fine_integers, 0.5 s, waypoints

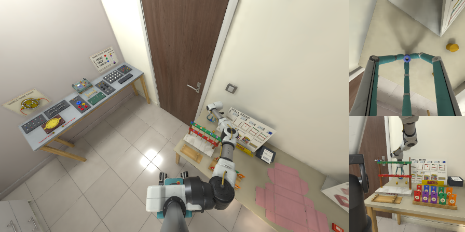R 701 -443 33, 5 -4 -100, -77 63 -7, 16, tips 0 -15 198, 13 8 199, -11 6 199. Base. Camera 50 -10 1195, 53 -1 -85, -3 -100 0
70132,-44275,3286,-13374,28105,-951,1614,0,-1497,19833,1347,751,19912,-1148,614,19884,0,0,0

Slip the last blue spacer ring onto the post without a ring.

62796,-43455,12855,-16669,26138,-856,114,0,-596,19533,-153,-50,19312,252,114,19384,-2,-10,1
